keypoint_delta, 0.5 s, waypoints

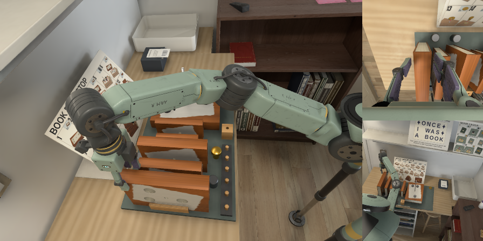R -194 522 271, -1 100 0, 14 0 99, 54. Base. Camera 1570, -8 76 65, 100 10 0

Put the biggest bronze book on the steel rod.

R499533499500501501500501501
